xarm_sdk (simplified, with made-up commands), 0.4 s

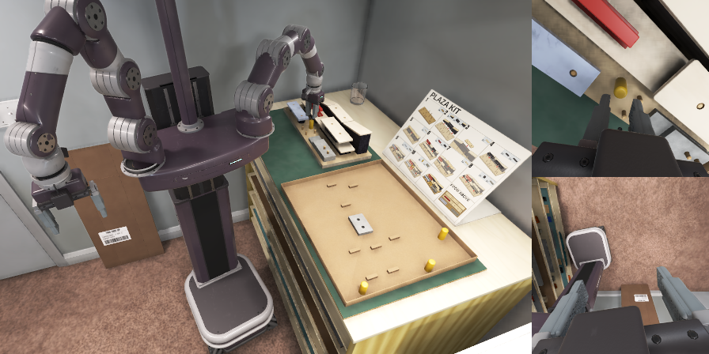R 247 -369 352, 0 0 -100, 0 -100 0, 94. L -195 612 112, 0 1 -100, 95 31 0, 28. Base. Camera 903 -213 919, -66 34 -66, 48 88 -2
right.set_servo_cartesian([246.7, -369.1, 351.5, 179.9, 0.0, 0.0])
right.set_gripper_position(850)
left.set_servo_cartesian([-194.6, 612.2, 111.6, 179.9, -0.5, 107.8])
left.set_gripper_position(253)
base.move(0.0, 0.0, 0.0)

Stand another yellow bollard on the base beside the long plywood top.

right.set_servo_cartesian([246.9, -369.5, 351.3, 180.0, 0.0, 0.0])
left.set_servo_cartesian([-195.0, 611.7, 124.9, 179.9, -0.2, 107.8])
base.move(0.1, 0.0, 0.0)
